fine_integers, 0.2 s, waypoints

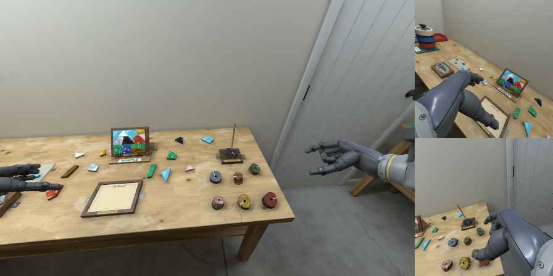R 423 -300 1085, 26 72 -64, 94 -34 0, 47, tips 15 4 125, 15 90 126, 6 43 74, -10 41 66, -21 39 59. L 362 422 1085, 66 -38 -64, -50 -87 0, 96, tips 15 12 123, 21 -106 124, 4 -106 125, -13 -107 122, -28 -104 102. Base. Head 0 38. Camera 118 2 1409, 78 0 -62, 0 -100 0
42285,-30033,108494,-20231,-14275,-9451,4728,1533,419,12486,1542,8960,12580,584,4334,7425,-991,4065,6605,-2098,3869,5917,36159,42220,108547,25753,-6829,11973,9600,1501,1196,12309,2111,-10564,12424,398,-10618,12530,-1256,-10691,12154,-2815,-10436,10223,0,0,0,14,6715

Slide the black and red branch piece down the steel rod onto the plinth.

42212,-30126,108497,-20220,-14268,-9455,4705,1529,501,12445,1546,8981,12579,582,4340,7428,-1014,4059,6603,-2067,3867,5916,36153,42207,108558,25764,-6835,11982,9600,1499,1195,12310,2112,-10562,12425,398,-10616,12531,-1257,-10691,12153,-2816,-10435,10223,4688,7874,-1030,13,6715
